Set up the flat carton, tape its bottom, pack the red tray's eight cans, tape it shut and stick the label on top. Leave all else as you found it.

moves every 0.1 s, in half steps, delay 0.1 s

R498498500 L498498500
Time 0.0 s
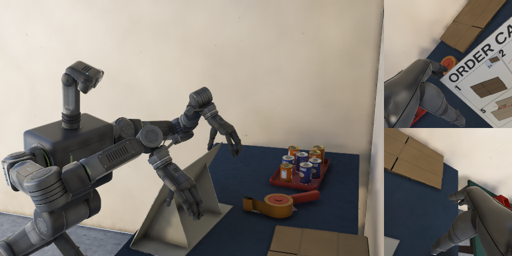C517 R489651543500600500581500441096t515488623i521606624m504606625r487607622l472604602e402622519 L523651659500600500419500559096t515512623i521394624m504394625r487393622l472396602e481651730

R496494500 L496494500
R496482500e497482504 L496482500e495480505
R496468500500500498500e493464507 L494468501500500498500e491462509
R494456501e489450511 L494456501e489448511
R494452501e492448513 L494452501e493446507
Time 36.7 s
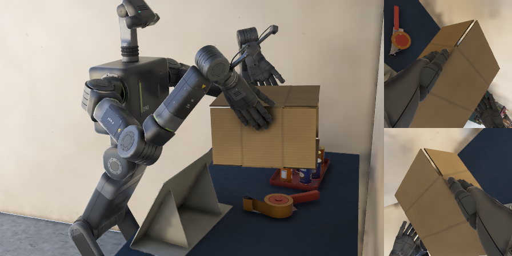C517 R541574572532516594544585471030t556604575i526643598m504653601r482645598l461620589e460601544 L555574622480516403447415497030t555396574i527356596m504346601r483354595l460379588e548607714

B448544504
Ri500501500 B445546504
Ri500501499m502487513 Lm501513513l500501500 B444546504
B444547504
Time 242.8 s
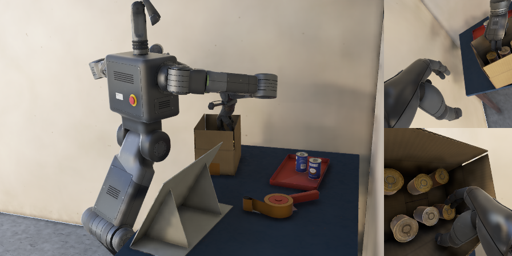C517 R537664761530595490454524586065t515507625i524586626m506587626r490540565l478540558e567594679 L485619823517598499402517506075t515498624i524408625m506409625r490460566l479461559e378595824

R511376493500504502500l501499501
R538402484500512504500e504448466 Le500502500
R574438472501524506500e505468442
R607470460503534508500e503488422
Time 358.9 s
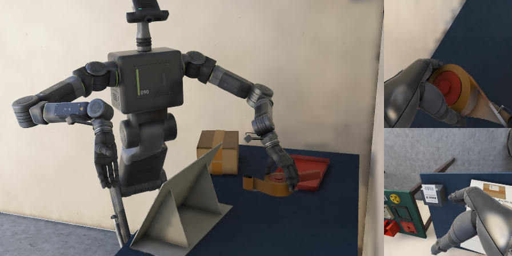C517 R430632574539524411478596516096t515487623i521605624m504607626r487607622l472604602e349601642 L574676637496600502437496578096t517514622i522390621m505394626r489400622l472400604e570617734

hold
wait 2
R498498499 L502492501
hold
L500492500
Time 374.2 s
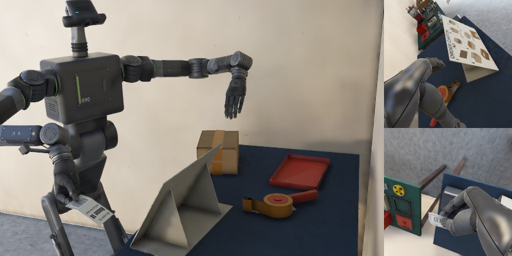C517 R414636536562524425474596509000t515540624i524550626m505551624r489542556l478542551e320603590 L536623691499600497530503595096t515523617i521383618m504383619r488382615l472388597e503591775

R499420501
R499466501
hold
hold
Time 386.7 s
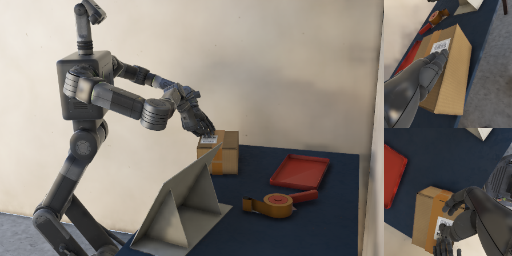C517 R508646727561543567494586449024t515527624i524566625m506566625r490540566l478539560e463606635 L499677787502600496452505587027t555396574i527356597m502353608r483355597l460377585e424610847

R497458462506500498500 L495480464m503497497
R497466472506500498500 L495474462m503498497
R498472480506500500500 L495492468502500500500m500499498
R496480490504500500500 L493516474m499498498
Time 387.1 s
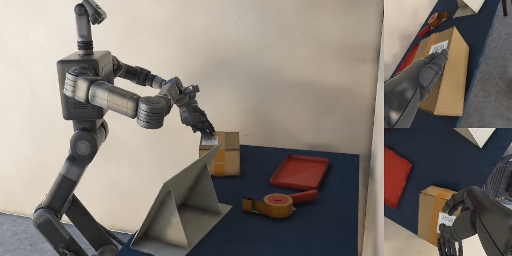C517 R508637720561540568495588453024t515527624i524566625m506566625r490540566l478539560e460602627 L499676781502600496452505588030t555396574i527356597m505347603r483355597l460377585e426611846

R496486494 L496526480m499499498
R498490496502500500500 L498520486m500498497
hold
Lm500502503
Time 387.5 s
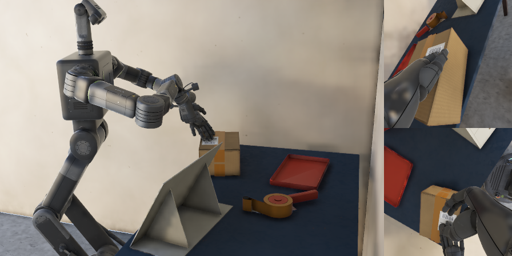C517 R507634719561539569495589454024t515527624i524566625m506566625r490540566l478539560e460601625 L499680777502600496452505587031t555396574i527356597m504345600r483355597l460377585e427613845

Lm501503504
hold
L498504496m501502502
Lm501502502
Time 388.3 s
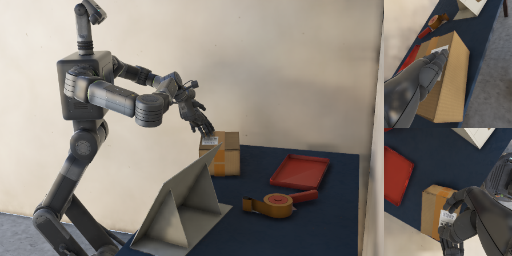C517 R507630718561538570495589455040t515519624i524575625m506575625r490540566l478539560e459600624 L498672779502600496452505588029t555396574i527356597m505348603r483355597l460377585e427610846

R468440493 L483382560m499498498
R466442493502500500500 L482386564
R468444493 L481388562
R468446493502500500500 L483388562m500501500
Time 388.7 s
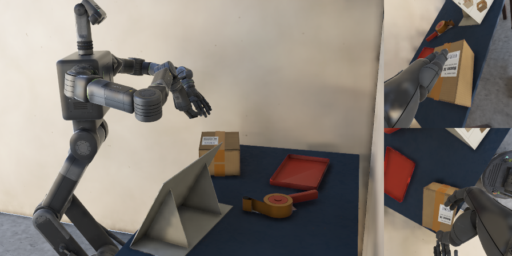C517 R501619716561537570495590457055t515512624i524582625m506582625r490540566l478539560e459594622 L495649791502600496452504588029t555396574i527356597m504349605r483355597l460377585e419599853

R474454495 L485410548m500501500
R484476496 L491452524m500496495
L496486506
hold
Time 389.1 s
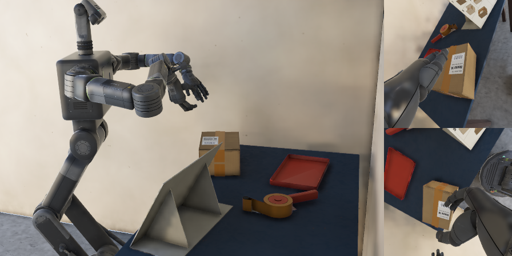C517 R497612716561536570495590458055t515512624i524582625m506582625r490540566l478539560e459590621 L493635800502600496452504588028t555396574i527356597m504351607r483355597l460377585e413592856

hold
Lm500497496
Lm500501500
hold
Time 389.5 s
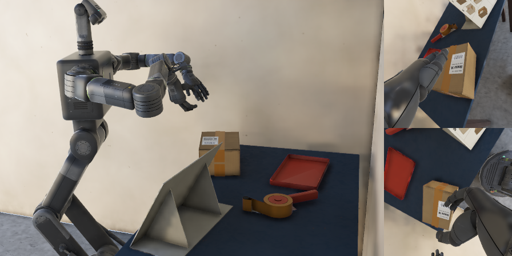C517 R497612716561536570495590458055t515512624i524582625m506582625r490540566l478539560e459590621 L493635800502600496452504588028t555396574i527356597m504350606r483355597l460377585e413592856

Lm500496495
hold
hold
hold
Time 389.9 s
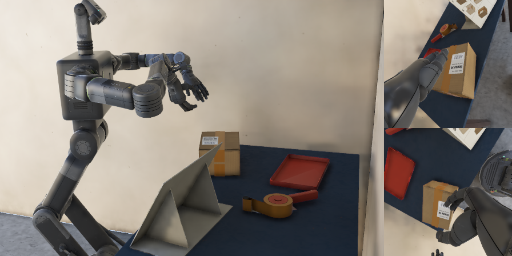C517 R497612716561536570495590458055t515512624i524582625m506582625r490540566l478539560e459590621 L493635800502600496452504588028t555396574i527356597m504350606r483355597l460377585e413592856

Lm500501500
Lm500497496
hold
hold
hold
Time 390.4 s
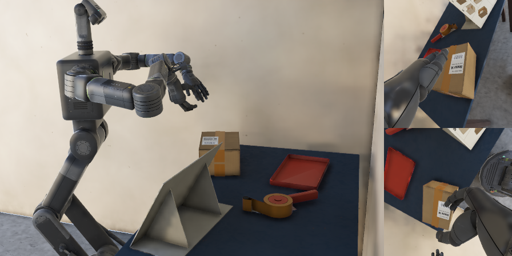C517 R497612716561536570495590458055t515512624i524582625m506582625r490540566l478539560e459590621 L493635800502600496452504588028t555396574i527356597m504350606r483355597l460377585e413592856

hold
Lm500501500
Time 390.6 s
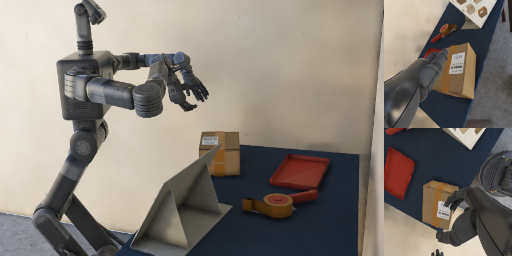C517 R497612716561536570495590458055t515512624i524582625m506582625r490540566l478539560e459590621 L493635800502600496452504588028t555396574i527356597m504350606r483355597l460377585e413592856

Lm500497496
hold
hold
hold
hold
hold
hold
hold
hold
hold
hold
hold
hold
hold
hold
hold
hold
hold
hold
hold
hold
hold
hold
hold
hold
hold
hold
hold
hold
hold
hold
hold
hold
hold
Lm500501500
Lm500497496
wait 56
Lm500501500
Lm500497496
hold
hold
hold
hold
hold
hold
hold
hold
hold
hold
hold
hold
hold
hold
hold
hold
hold
hold
hold
hold
hold
hold
hold
hold
hold
hold
hold
hold
hold
hold
hold
hold
hold
hold
hold
hold
hold
hold
hold
hold
hold
hold
hold
hold
done
